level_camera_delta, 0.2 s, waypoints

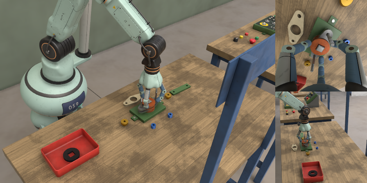R 82 728 880, 1 100 0, 67 0 -74, 58, tips 0 -39 147, 31 18 147, -31 18 146. Base. Camera 791, 3 61 79, 100 -5 0

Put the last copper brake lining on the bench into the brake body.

R500500500500500500499t500502499i500500500m500500500 B500500500
